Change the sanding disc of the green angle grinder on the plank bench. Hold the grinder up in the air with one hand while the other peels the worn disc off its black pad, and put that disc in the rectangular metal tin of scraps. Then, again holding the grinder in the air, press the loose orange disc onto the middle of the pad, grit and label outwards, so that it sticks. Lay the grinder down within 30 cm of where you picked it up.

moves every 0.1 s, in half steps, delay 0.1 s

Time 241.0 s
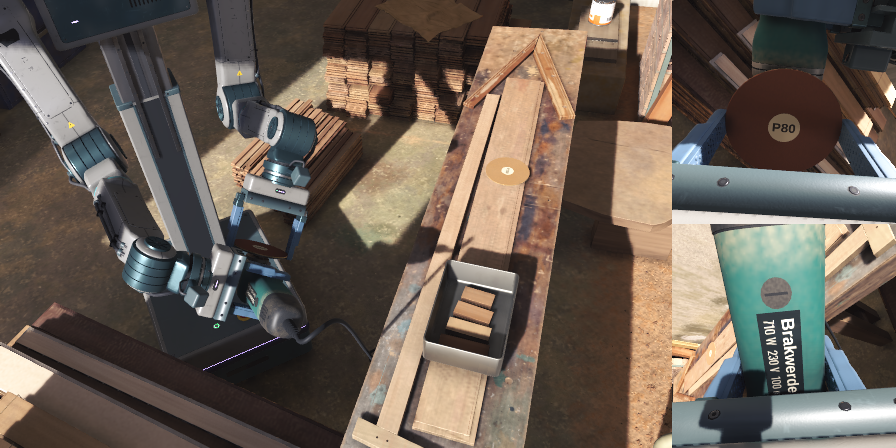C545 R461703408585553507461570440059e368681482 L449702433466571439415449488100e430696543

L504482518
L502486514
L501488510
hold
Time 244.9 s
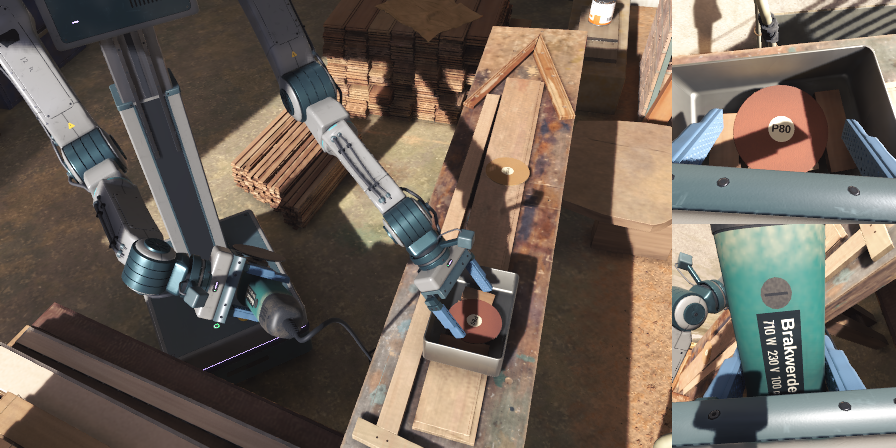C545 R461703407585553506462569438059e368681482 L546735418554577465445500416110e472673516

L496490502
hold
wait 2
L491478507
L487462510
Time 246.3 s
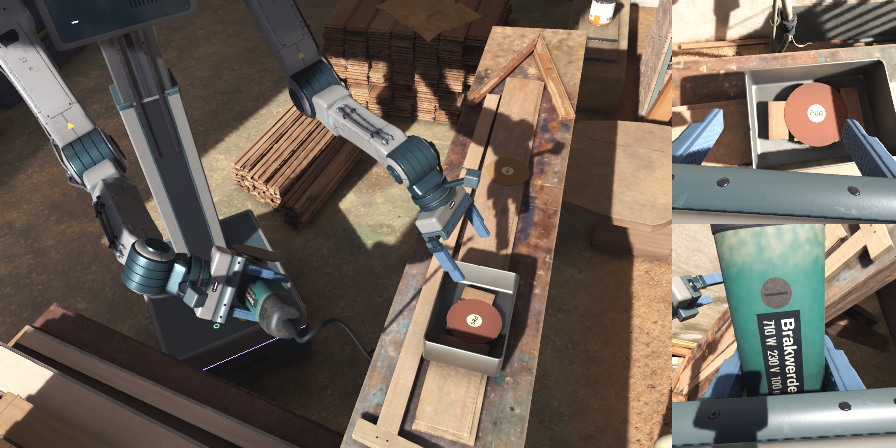C545 R461703407585553506462569438059e368681482 L547715438548583470449498414110e474681531

L555496644511490525500
L555496646511490525500
L555496644511490525500
L553500644511490525500
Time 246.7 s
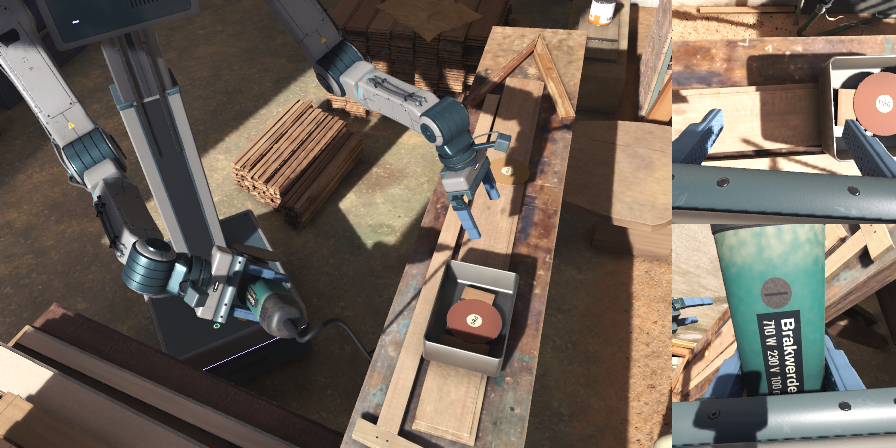C545 R461703407585553506462569438059e368681482 L557716463536591479455497411110e488681549

L553502644513490525500
L553504644513490523500
L552506643511490523500
L552508643511490525500
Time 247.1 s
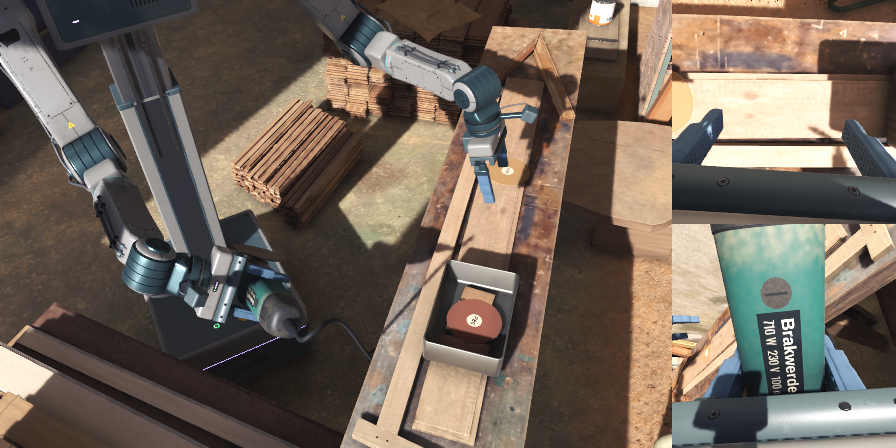C545 R461703407585553506462569438059e368681482 L567717488523597488461498408110e501675567

L552508643511490525500
L552508641511490523500
L547506629511490521500
L538504610508492517500
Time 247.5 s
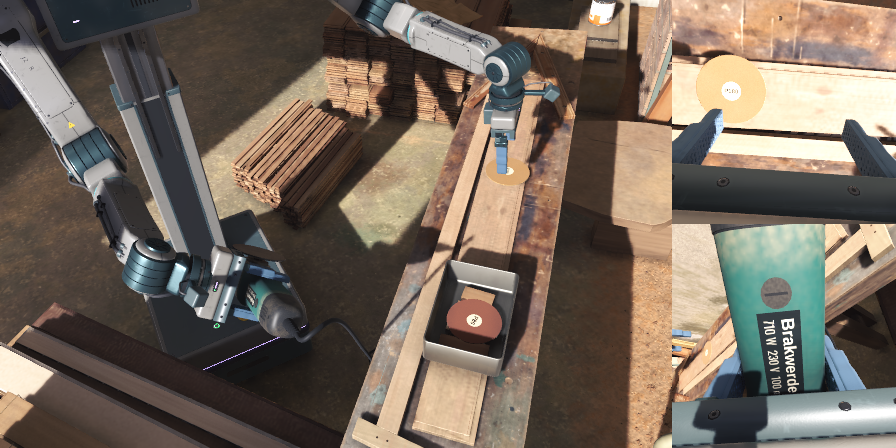C545 R461703407585553506462569438059e368681482 L578720513509600495467499406110e511665582

L527502583506494513500
L516500559505496509500
L506496531
L500494514
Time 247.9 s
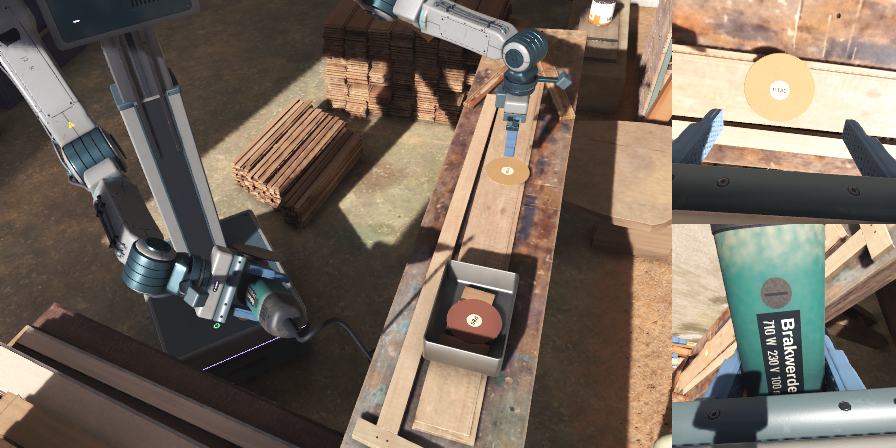C545 R461703407585553506462569438059e368681482 L583721527500600500470500405110e515659588

hold
hold
L497504504
L497520504
L496542502
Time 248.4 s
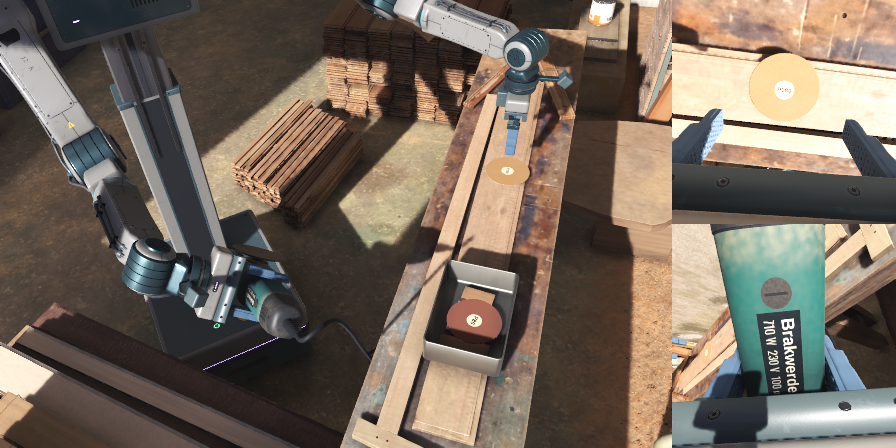C545 R461703407585553506462569438059e368681482 L583722528500600500470500405110e515659588

L496560502
L496574502
L496580502
L496572502
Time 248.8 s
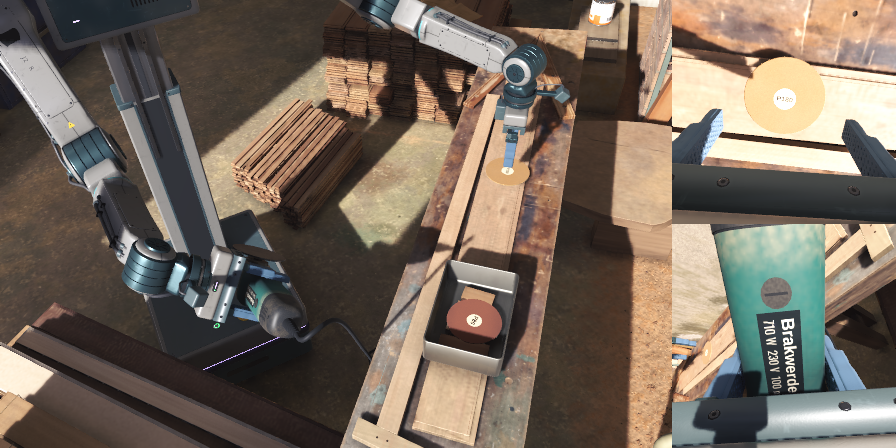C545 R461703407585553506462569438059e368681482 L584732528500600500470500404110e513662584

L496558502
L497540504
L494524503
L496510502
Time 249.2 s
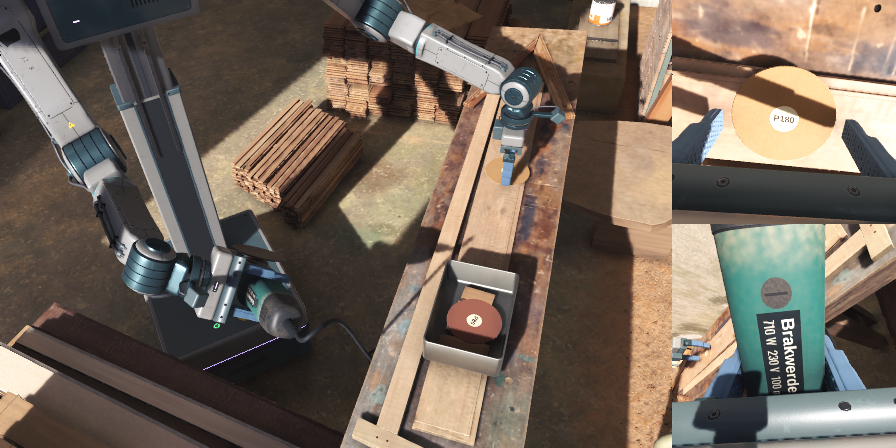C545 R461703407585553506462569438059e368681482 L584745528500600500470500405110e510666577

L496504502
hold
hold
hold
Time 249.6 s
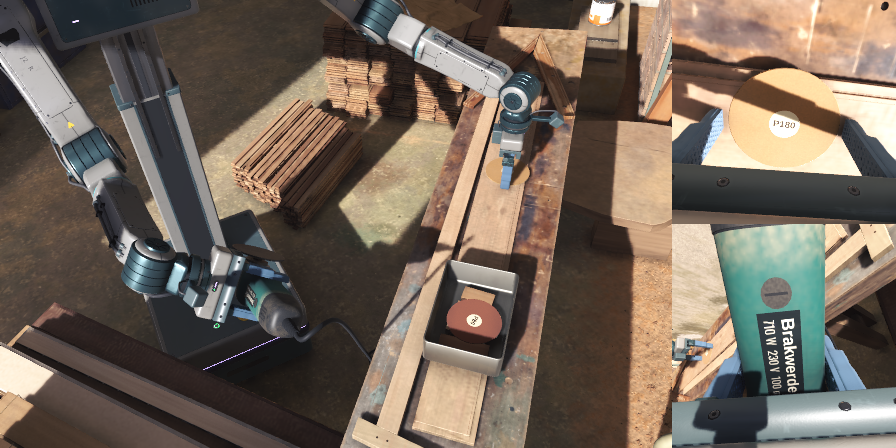C545 R461703407585553506462569438059e368681482 L584747528500600500470500405110e510666576

hold
L496498502500500500460
L496498502500500498460
L496498502500500498460
L496498502500500500460
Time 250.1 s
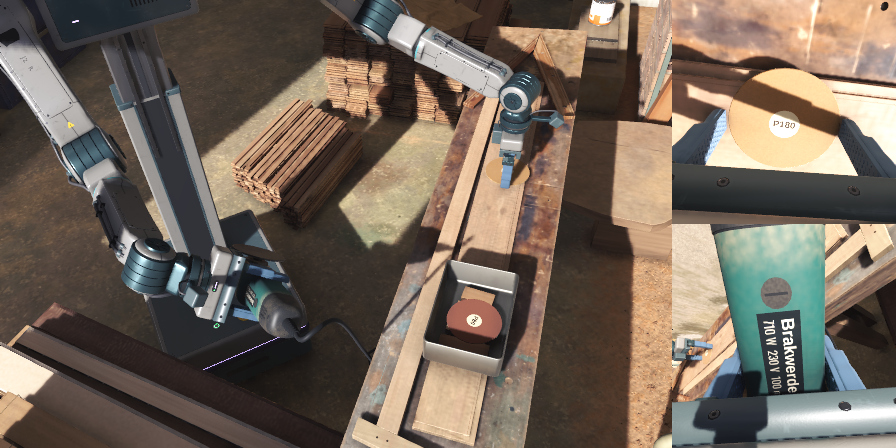C545 R461703407585553506462569438059e368681482 L584746528500600500470500405101e510666576

L497498504500500500490
L497498504500500500490
L495498505500500500490
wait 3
L496498502
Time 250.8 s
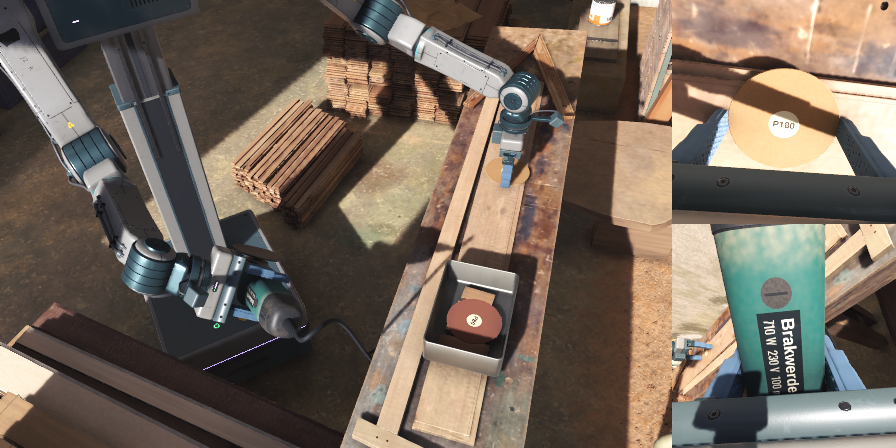C545 R461703407585553506462569438059e368681482 L584747528500600500470500405100e510666576

hold
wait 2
L496492502
L494482503
L488462500
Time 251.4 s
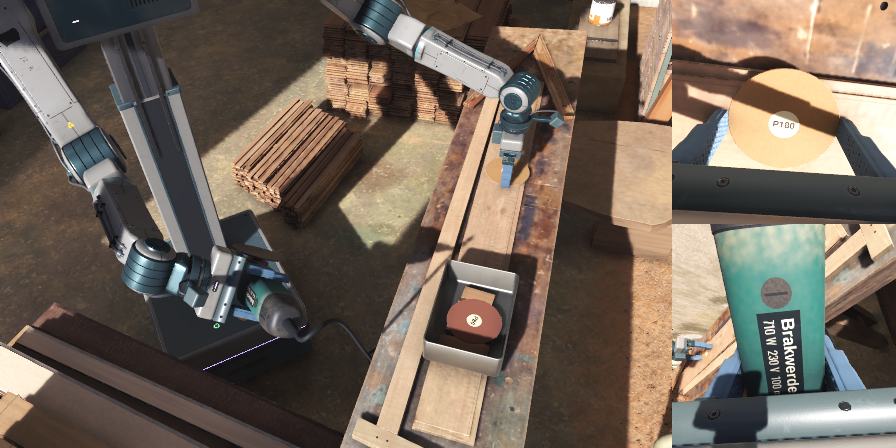C545 R461703407585553506462569438059e368681482 L584746528500600500470500405100e510666576

L479438493
L464414484498500498500
L450398474496502501500
L430396460494506503500
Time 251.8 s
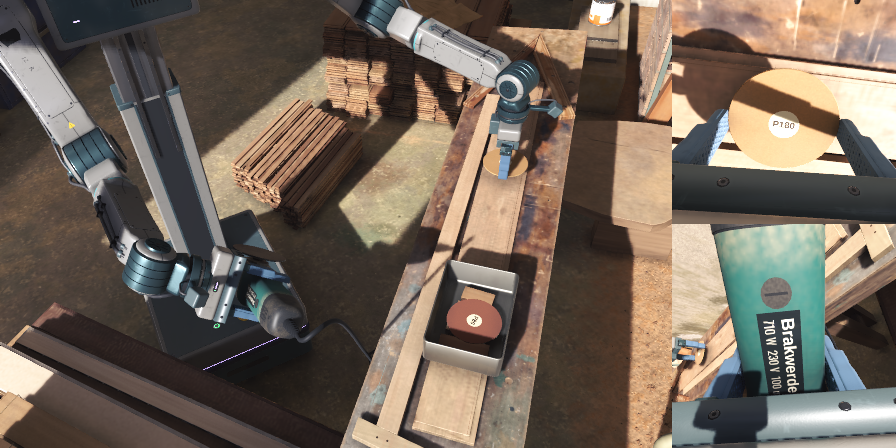C545 R461703407585553506462569438059e368681482 L580736525501600500470500405100e510666582

R494488503 L417402448491512505500
L399420436487518508500
L386434428481524508500
L377448421477530509500
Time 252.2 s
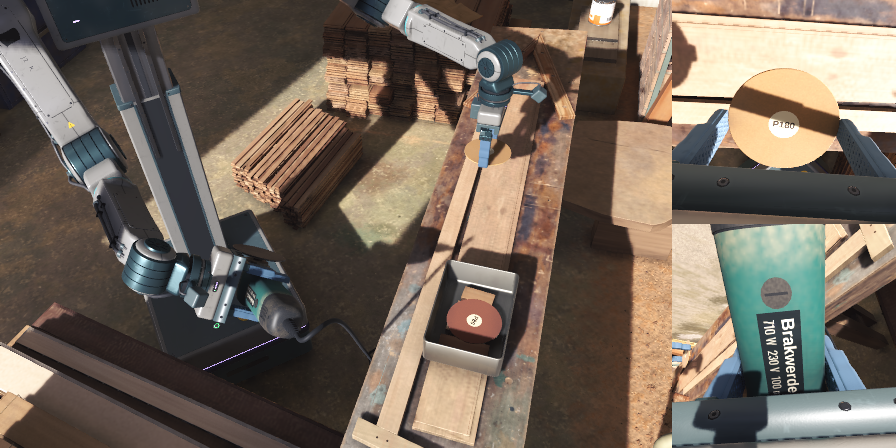C545 R461703407585553506462569438059e368681482 L565720515498600494462494408100e511664590

L371456418473532509500
L370458416473534509500
L368460416471534508500
L370460414470534506500
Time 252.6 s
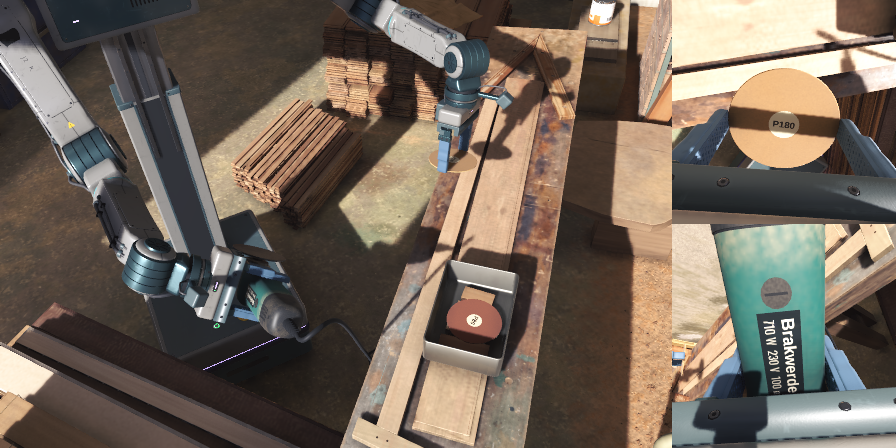C545 R461703407585553506462569438059e368681482 L543713500490598480446478419100e507667592

L370458414469532506500
L370458416468532504500
L370458416468532502500
L371458418468532500500
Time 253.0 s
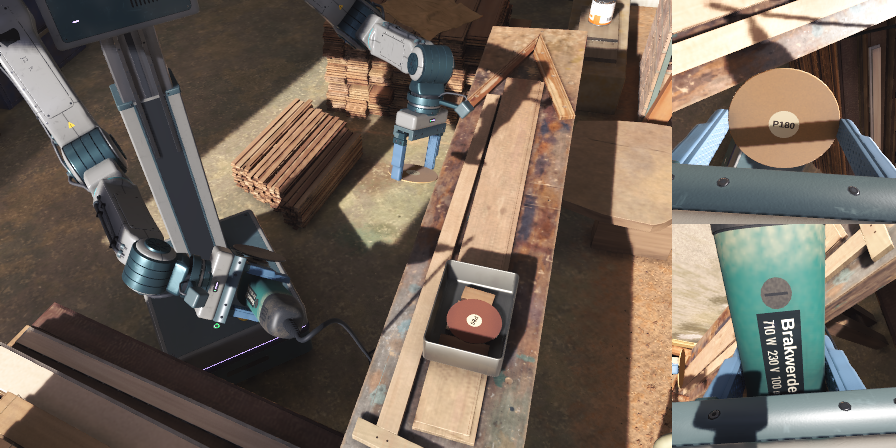C545 R461703407585553506462569438059e368681482 L520707484482592465432463437100e500675587

L371456418468530500500
L371456418467528498500
L373458417467528498500
L373458417467528496500
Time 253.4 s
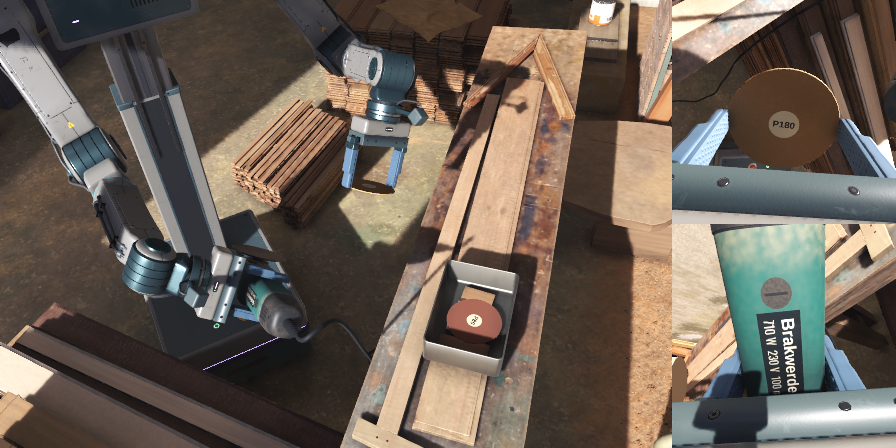C545 R461703407585553506462569438059e368681482 L498700469475584452422453459100e487686577

L373460419467526496500
L375466423471522496500
L382476426475518495500
L388492430483512496500
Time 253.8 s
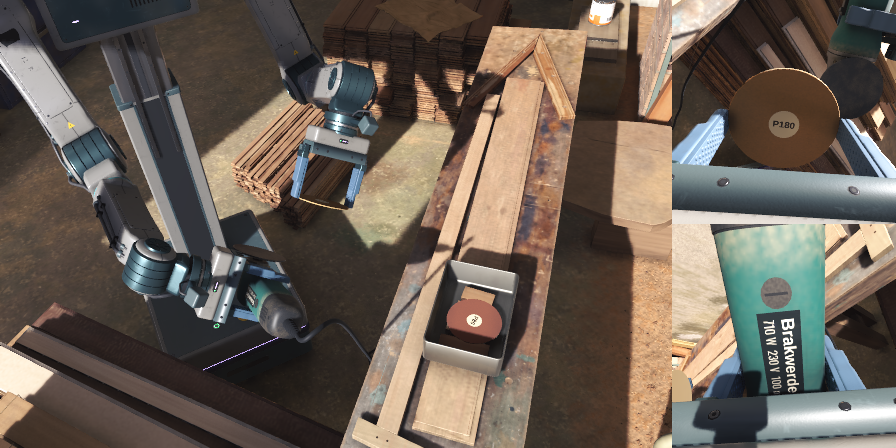C545 R461703407585553506462569438059e368681482 L476694454468574441416449481100e467694563

L395504435490508497500
L408512443494504499500
L424514455
L444512469
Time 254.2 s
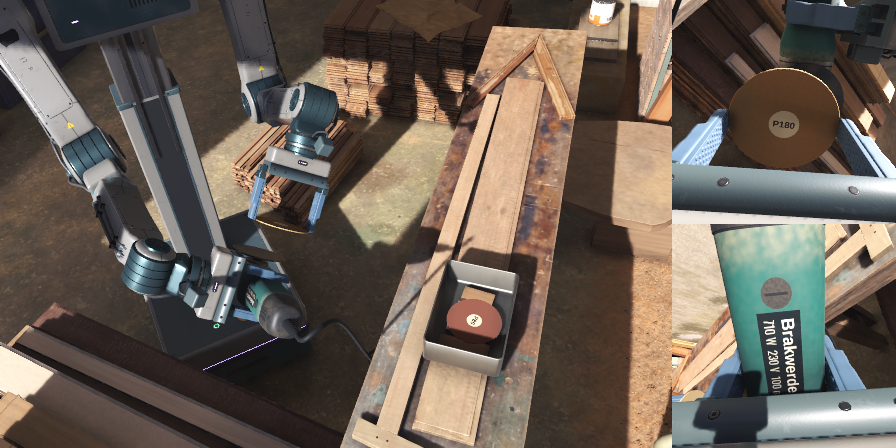C545 R461703407585553506462569438059e368681482 L458696441466571438415449489100e444697550

L461508481
L477502493
hold
hold
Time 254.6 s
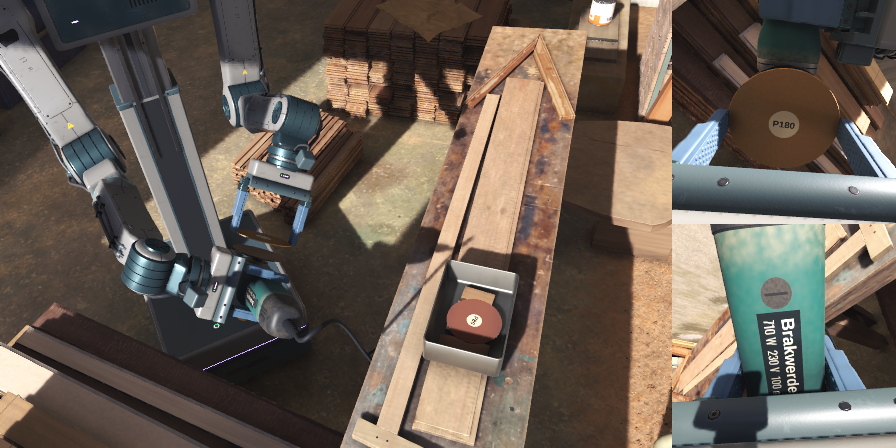C545 R461703407585553506462569438059e368681482 L452698437466571438415449489100e433697545

hold
hold
hold
L499496504
L499498504
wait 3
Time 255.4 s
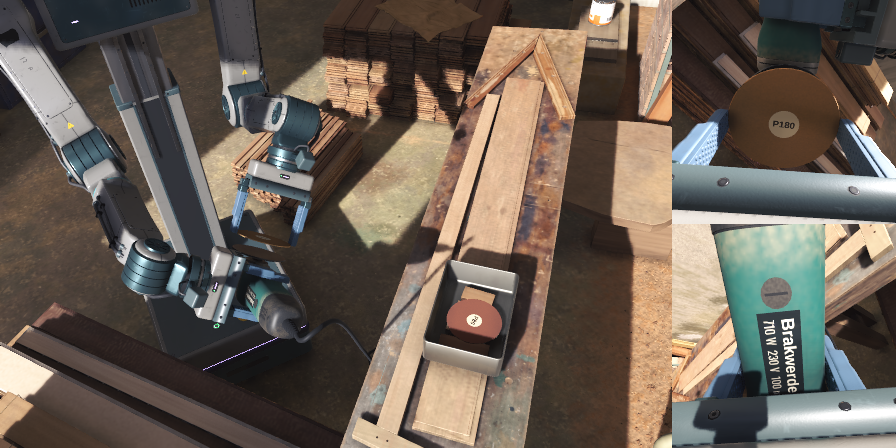C545 R461703407585553506462569438059e368681482 L452698437466571438415449489100e433697546

L496500499
L491506493
L488512487498498500500
L486516486
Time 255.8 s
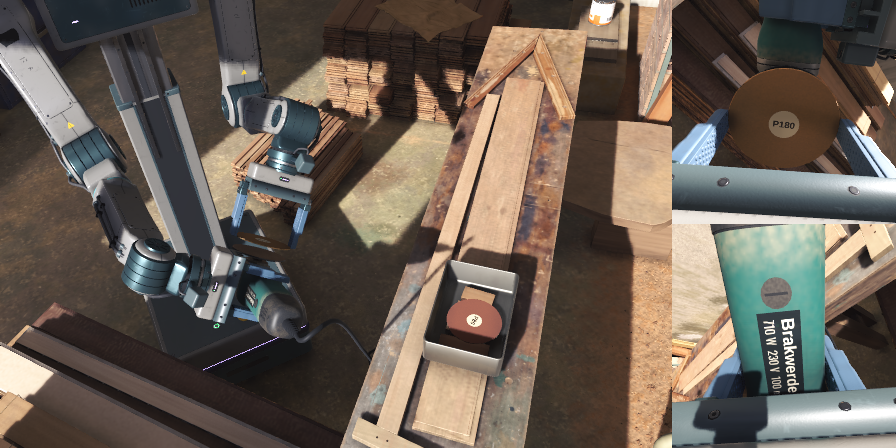C545 R461703407585553506462569438059e368681482 L451699436466571438415449489100e433697545

L488514487
L489510489
L491508491
L491508493
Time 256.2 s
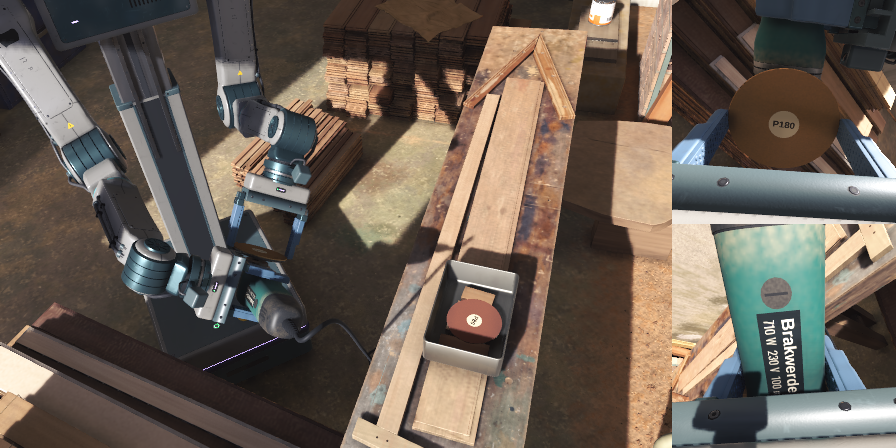C545 R461704407585553506462568438059e368681482 L450702433467570437415449488100e430696544

L491508493498500500500
L491510491
L491512489
L488512487
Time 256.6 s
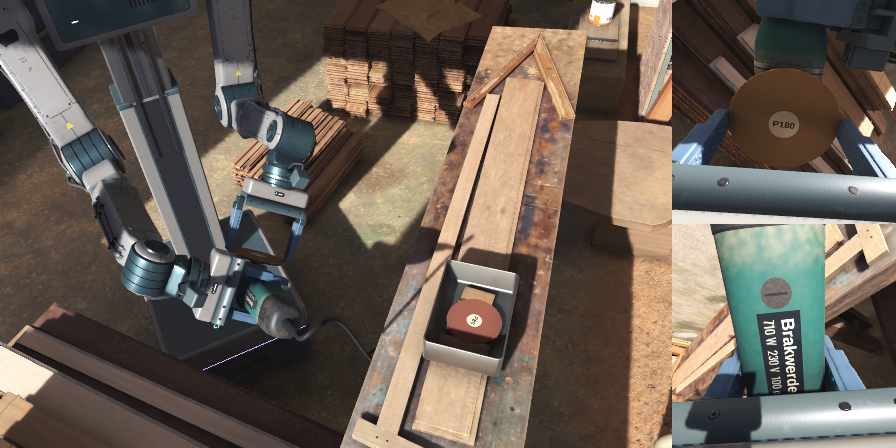C545 R461704406584553505462566435059e368681482 L449704432467570437415449488100e429696544

L490510487
L491510489
hold
hold
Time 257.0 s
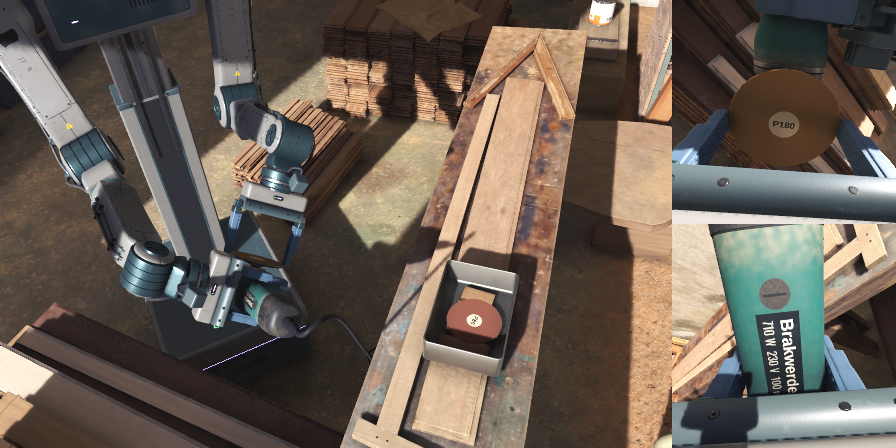C545 R460704405585553505463565434059e368681481 L448705431466570438415449489100e429696543

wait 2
L495500495
L498498496
L500492500
L501488504
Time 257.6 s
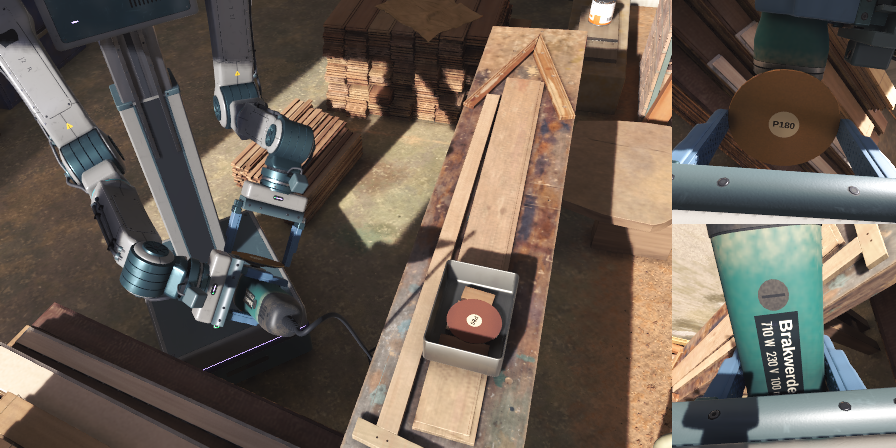C545 R461704405585553505463565434059e368681481 L448705432466571438415449489100e429696543

L503484508
L503484510
L503484510
L501486510
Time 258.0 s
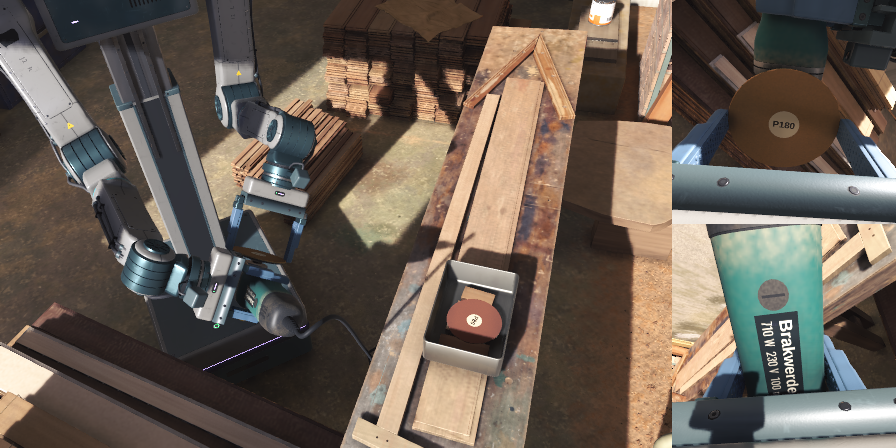C545 R461703406585553506462568437059e368681482 L449703433467571438415449488100e430696544

hold
L499490506
hold
hold
L499492504498500500510
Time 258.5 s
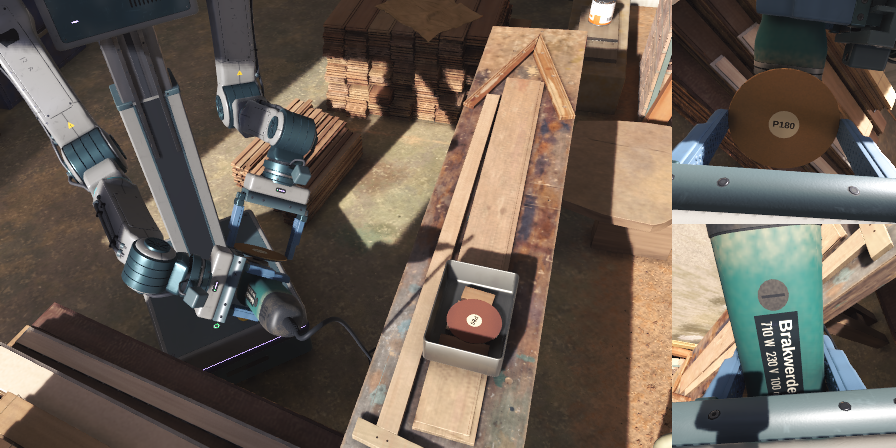C545 R461703407585553506461569439059e368681482 L450703433467570437415449488100e430696544

hold
hold
hold
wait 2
L499490510
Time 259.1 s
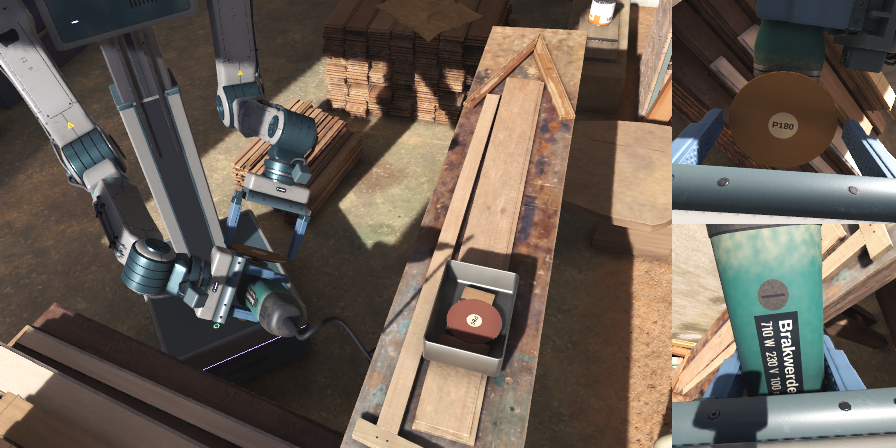C545 R461704407585553506462568438059e368681482 L450702433467570437415449488110e430696544

L505482520500502498500
R497486504500500498500 L518468534497506494500
L535454552492516487500
R497486506494494499500 L555444570487530475500
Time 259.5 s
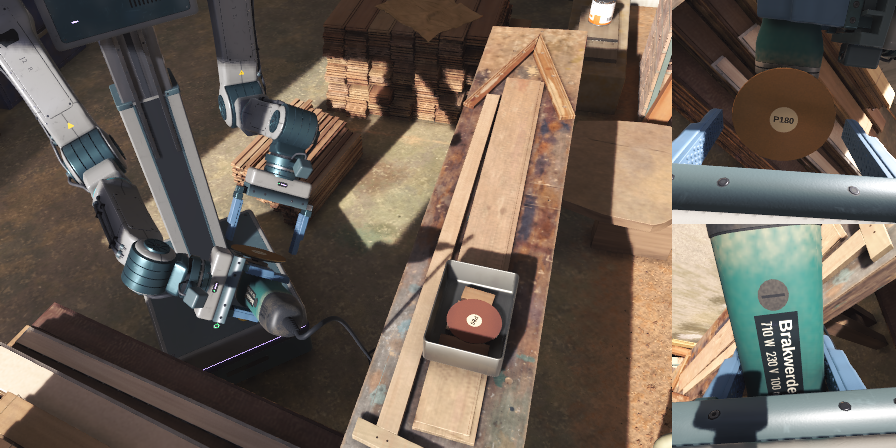C545 R461703407585553506462569438059e368681482 L451700436467570437414450490110e432697545

R495486509486486500500 L573438585481544464500
R496486513472474500500 L589438596474558453500
R496486517458462499500 L597440601469568445500
R497486521445450497500 L595444595466574442480
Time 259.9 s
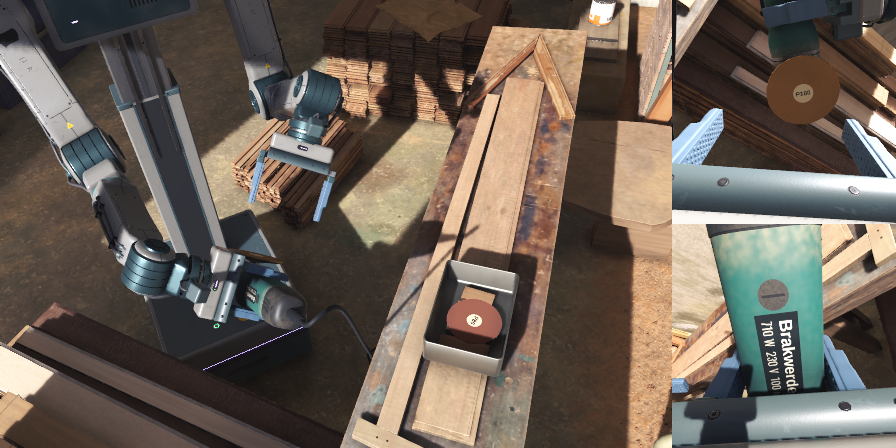C545 R461703408584553509468563429059e368680481 L464690449466570438406468516110e452697556

R495486525437440496500 L583448584466574440500
R493486525435434494500 L560456561467570444500
R491486525434432492500 L535464534469564447500
R491486523436430488500 L507474505470560451500
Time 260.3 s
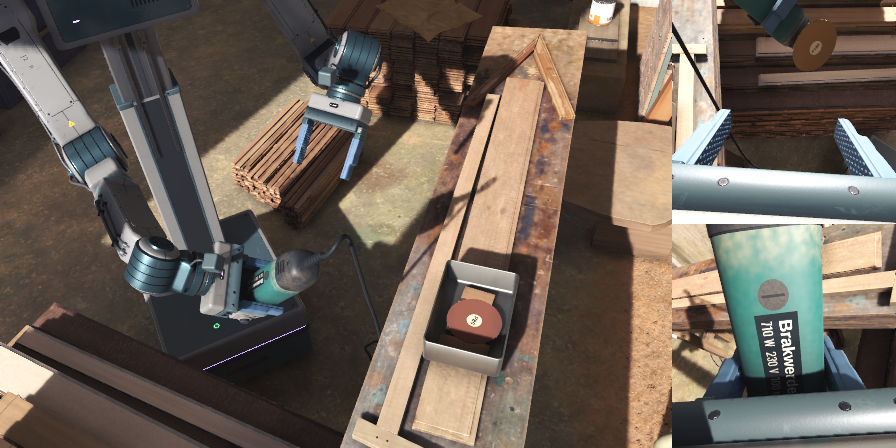C545 R461703411580557517499530405059e370679480 L480681464463571439420509559090e481689573

R491486523436428486500 L486480482472556455500
R491486523437428484500 L470486470472554457500
R491484523439428482500 L465488464472554457500
R491486523441428479500 L463490466473552459500
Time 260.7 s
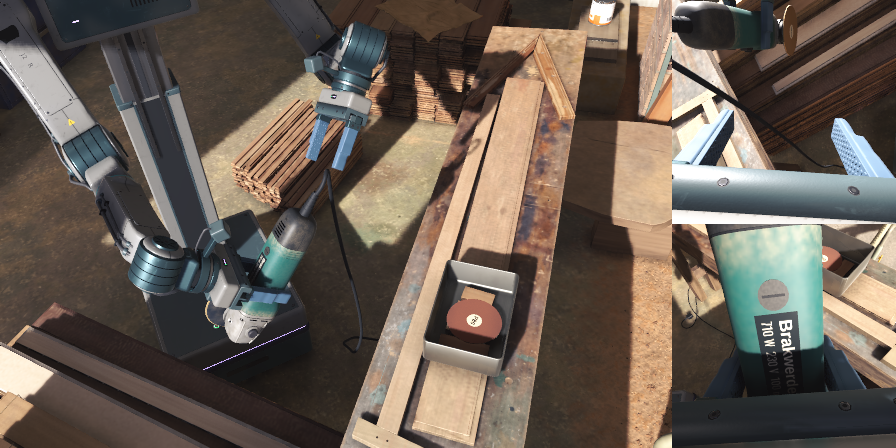C545 R461703415575561528543488411059e372676477 L480678462462570440453540578090e482688569

R491486525441426479500 L465488466473552459500
R493484525443426477500 L463490464473552459497
R493482523444424473500 L461494461470554457500
R491484521450428472500 L452504452470554457500
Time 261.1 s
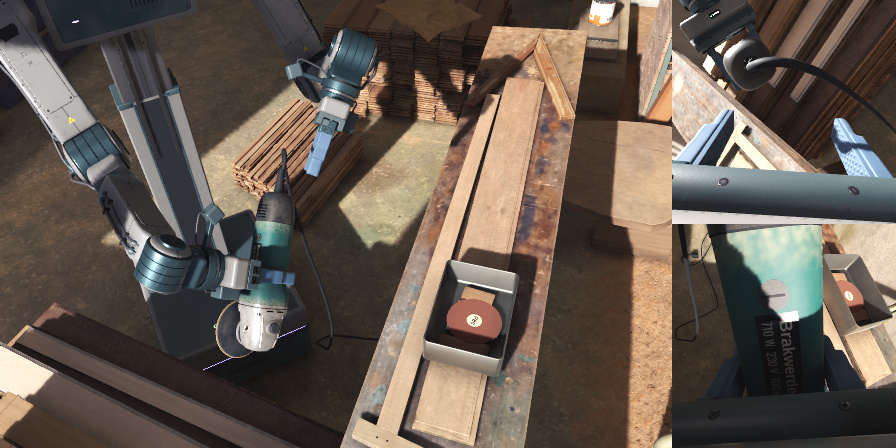C545 R461702419567564538573452451059e374674475 L474677455460570441492561579090e473691558

R490486519457436475500 L438516443470554457500
R492486517465448480500 L427532435473552461500
R492486513474462485500 L422546429475546463494
R493486509485478490500 L424556429478538471493
